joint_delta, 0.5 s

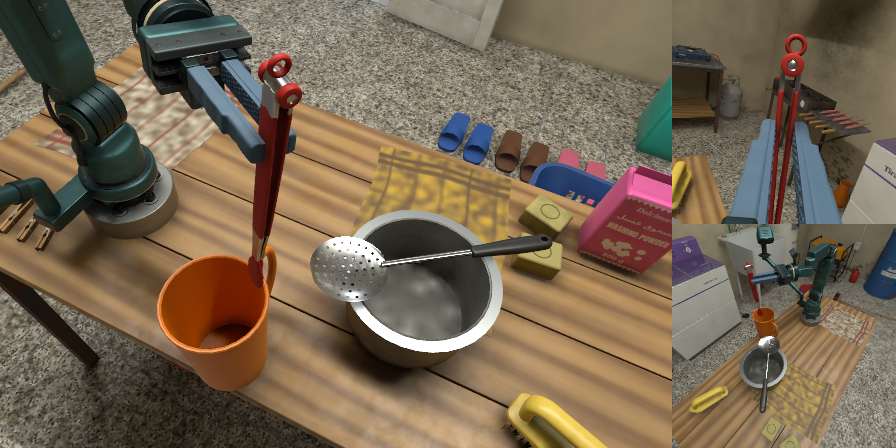R joints 0 -15 104 92 -31 81, 358 -117 411, 86 -51 -1, -51 -85 12, 13. Camera 492 -322 639, -20 56 -80, 90 42 7

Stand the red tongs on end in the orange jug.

R531523460578336506487
